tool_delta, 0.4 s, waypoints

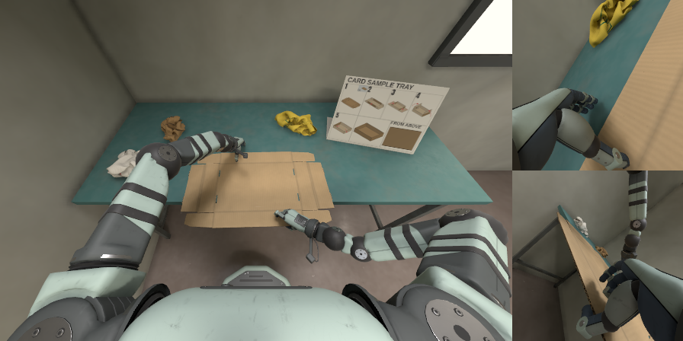R 96 663 226, -42 86 29, -69 -51 51, 29, tips 13 11 91, 13 68 91, 5 36 63, -9 34 55. L -79 648 565, 3 100 7, -29 8 -95, 81, tips 13 10 102, 18 -89 104, 3 -90 106, -11 -90 102. Base. Head 0 55. Camera 1464, 0 82 57, 100 0 0

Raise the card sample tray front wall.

R499501501500500500499t499501500i500501500m500500500r500500500 L516529470501501517500t502499501i500500501m500500500r500500500 B500500500
